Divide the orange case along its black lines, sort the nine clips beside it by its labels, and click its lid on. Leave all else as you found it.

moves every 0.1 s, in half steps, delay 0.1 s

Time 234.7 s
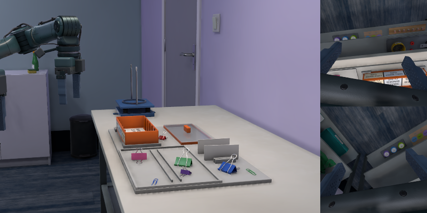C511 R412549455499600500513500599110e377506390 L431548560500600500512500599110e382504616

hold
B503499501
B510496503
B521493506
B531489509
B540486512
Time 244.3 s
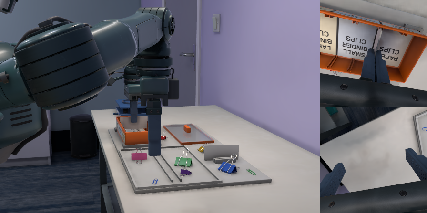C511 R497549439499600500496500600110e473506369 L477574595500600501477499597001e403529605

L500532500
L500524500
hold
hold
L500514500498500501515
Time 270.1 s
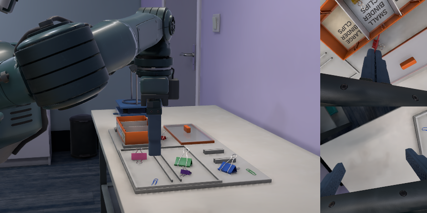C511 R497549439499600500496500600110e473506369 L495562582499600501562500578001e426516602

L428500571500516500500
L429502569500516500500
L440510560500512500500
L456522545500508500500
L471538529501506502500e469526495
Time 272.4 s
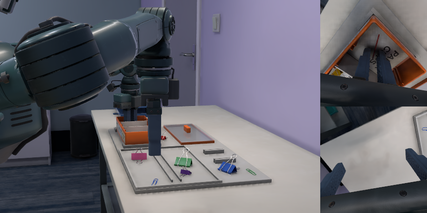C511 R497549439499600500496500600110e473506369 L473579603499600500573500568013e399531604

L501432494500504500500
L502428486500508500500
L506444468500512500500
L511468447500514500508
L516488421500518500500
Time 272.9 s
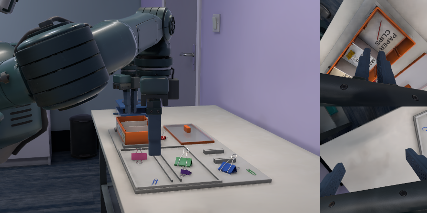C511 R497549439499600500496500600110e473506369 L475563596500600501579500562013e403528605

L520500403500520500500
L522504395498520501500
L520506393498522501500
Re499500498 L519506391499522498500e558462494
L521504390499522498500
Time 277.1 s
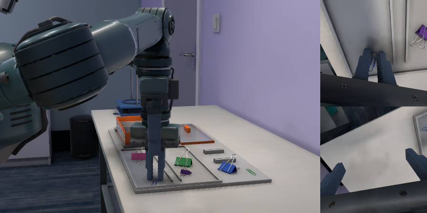C511 R497549439499600500496500600110e473506369 L496583486499600497599501483014e476508558

hold
L501506502500500500497
hold
L500506500500500500497
hold
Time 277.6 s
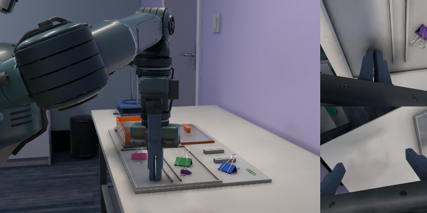C511 R497549439499600500496500600110e473506369 L496583486499600497599500483001e476508558

hold
hold
hold
L503482500
L501456502
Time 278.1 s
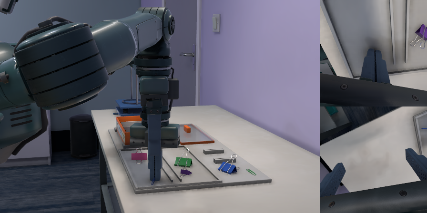C511 R497550439499600500496500600110e473506369 L496582486499600497599500483001e476508558

L501428504500506500500
L498418511500512500500
L496432528500512500500e476468528
L493452548500510500500
L489474573500512500500
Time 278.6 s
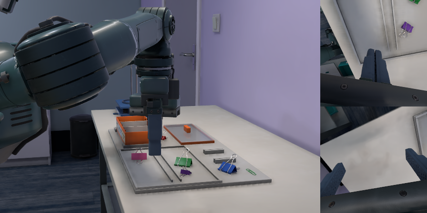C511 R497549439499600500496500600110e473506369 L496565491499600497597500476001e472501562

L486490592501514502500
L486496602503514500500e441514578
L486498602502516499500e435514573
L486500605502516499500e427520573
L484500606501516502500e425528567
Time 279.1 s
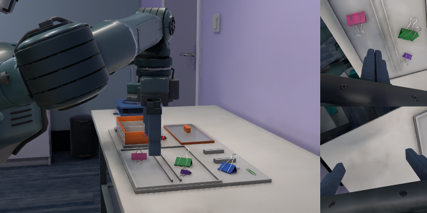C511 R497549439499600500496500600110e473506369 L492562520500600497592499461001e453505586

L484500606501516502500e424530559
L486500605503514500500e424532551
L486500605503514500500e425532543
L486500605502516499500e426532535
L486500605502516499500e427532529
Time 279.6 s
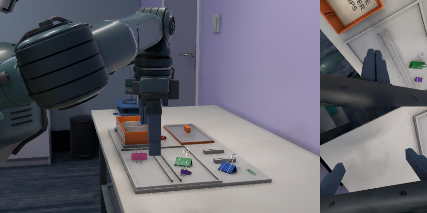C511 R497549439499600500496500600110e473506369 L488562549499600498586500448001e431514600

L486500605503516500500e434528522
L486500605503516500500
L486498605502516499500
L487498607502516499500
L487500604503516500500
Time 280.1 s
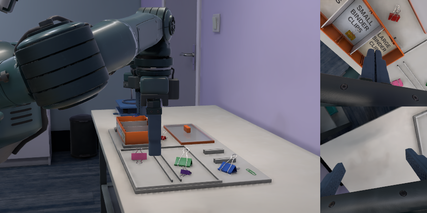C511 R497549439499600500496500600110e473506369 L484561579500600499577500436001e414522604

L486500602503516500500
L487502597503514500500
L489514580502510499500
L493528558502508499500
L497544532
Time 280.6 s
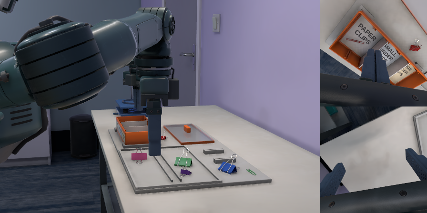C511 R497549439499600500496500600110e473506369 L481564601500600500569500428001e408525605

L498556514
L499556506
L500550500
L500542500
L500532500
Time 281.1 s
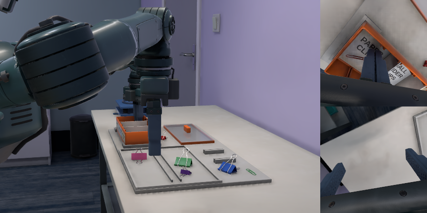C511 R497549439499600500496500600110e473506369 L480579605500600500569500427001e405527605

L500516500
hold
hold
L500500500500500500513
hold
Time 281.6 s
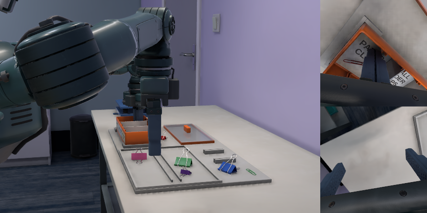C511 R497549439499600500496500600110e473506369 L480581605500600500569500427005e405527605

hold
hold
hold
hold
L500478500
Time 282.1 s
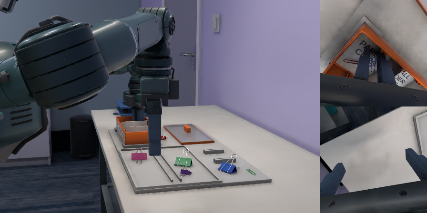C511 R497549439499600500496500600110e473506369 L480581605500600500569500427014e405527605

L502454499
L503436498500498500500
L506430495500496500500
L515446484500496500500
L527466473500494500511
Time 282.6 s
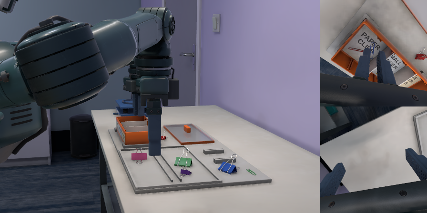C511 R497549439499600500496500600110e473506369 L482565603500600500570500429014e408525605

L545490460500490500500
L560506446500488500500
L565516437500488500500
L565516437500490500500
L553512451500492500500
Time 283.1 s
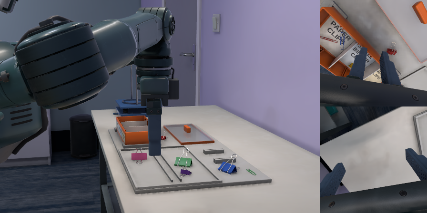C511 R497549439499600500496500600110e473506369 L497566588500600501577501436025e424521603

L538510464500494500500e539486489
L519506481500496500500
hold
L500500500
hold
L500502500
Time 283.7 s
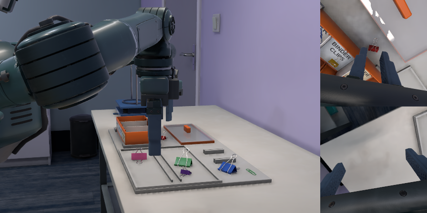C511 R497549439499600500496500600110e473506369 L503568583499600501579501439025e430519601

L500516500
L502532499
L503540498
L503540498
L499534498
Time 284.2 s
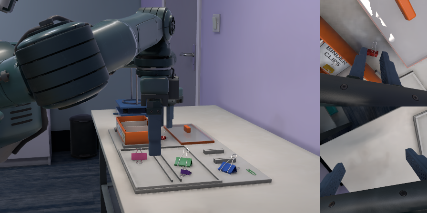C511 R497549439499600500496500600110e473506369 L503576583499600501579501439025e430521601

L500526500
L500514500499500498500
L500504500
hold
L500500500500500500495
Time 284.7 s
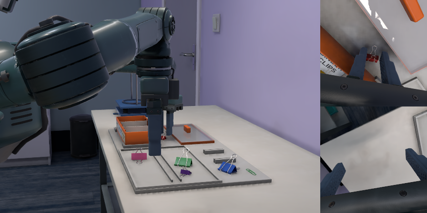C511 R497549439499600500496500600110e473506369 L503579582500600500579500439025e430522601

hold
L500500500500500500495
hold
L500500500500500500495
hold
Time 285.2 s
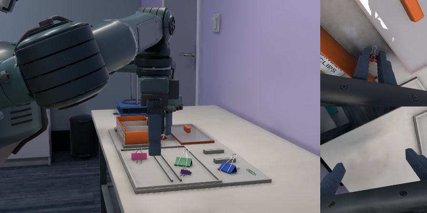C511 R497549439499600500496500600110e473506369 L503580582500600500579500439010e430522601

L500500500500500500497
hold
hold
hold
L500476500500500500497
L500450500
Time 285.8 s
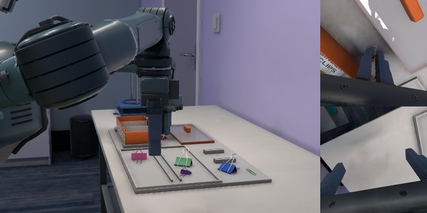C511 R497549439499600500496500600110e473506369 L503578582500600500579500439008e430521601

L496428501500496500500
L487420502500492500500
L469432505500492500500
L453454507500492500500
L442476508500492500500
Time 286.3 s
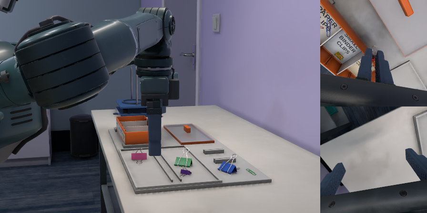C511 R497549439499600500496500600110e473506369 L497560584501600500583500443008e425519603

L437496509500492503500
L446518508
L459536505500498500500
L476550505
L490558503
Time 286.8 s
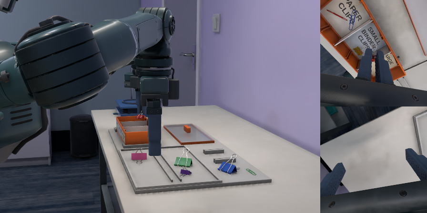C511 R497549439499600500496500600110e473506369 L484564586500600501585500447008e413523604

L497554500
L500544500
L500536500
L500530500500500500505
L500518500
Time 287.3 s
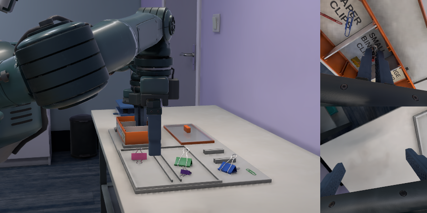C511 R497549439499600500496500600110e473506369 L483578586500600500585500447010e410525605

hold
hold
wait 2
L500476500
L502452499
L502440493
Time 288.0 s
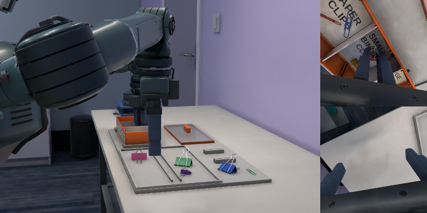C511 R497549439499600500496500600110e473506369 L483576586500600500585500447013e410525605

L505438484500498500512
L512454466
L520476446e538482494
L526492424e548476492
L531502407e560472488
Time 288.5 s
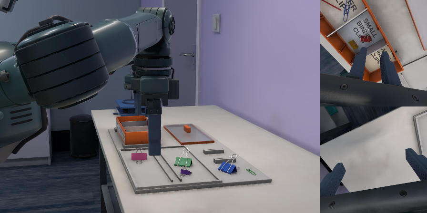C511 R497549439499600500496500600110e473506369 L487563576500600501585500448025e420521604

L534506401e571476482
L531506400e575480477
L531506400498498501500e576476471
L534506401
L535506399
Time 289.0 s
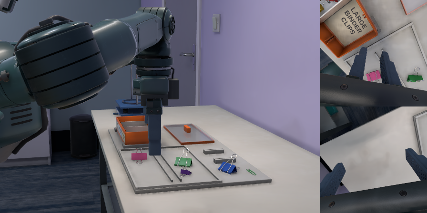C511 R497549439499600500496500600110e473506369 L495564548499600501586501448025e441514596

L534506401
L532504402499500498500
L532504402e572486439
L532506399499498498500e571484431
L532506399e565488427
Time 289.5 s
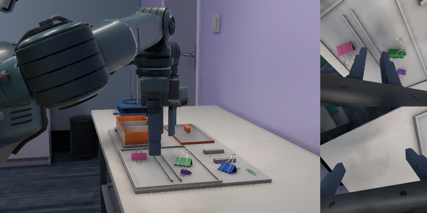C511 R497549439499600500496500600110e473506369 L504566523500600500586500448025e459511583

L532506402e562496422
L533506406e555498420
L527504425
L516502448
L508502474
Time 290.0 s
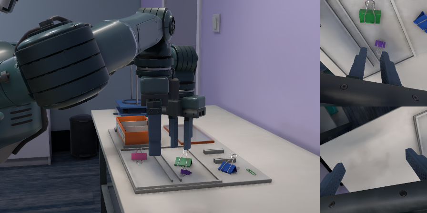C511 R497550439499600500496500600110e473506369 L512568496500600500586501449025e475509560

hold
hold
hold
L499516498
L498534497
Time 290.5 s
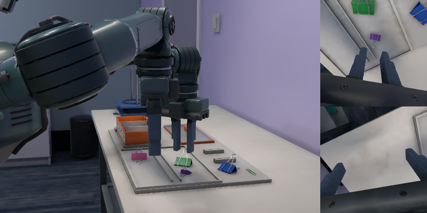C511 R497549439499600500496500600110e473506369 L513568494500600500586500449025e476509560

L498540497
L499538498
L500534500
L500528500
L500514500e502498496
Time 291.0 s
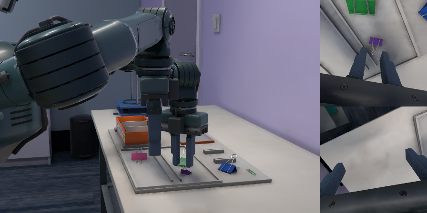C511 R497549439499600500496500600110e473506369 L512578493500600500586500449025e477515560

Le502494496
hold
L500500500502500499495
hold
L500500500500500500495
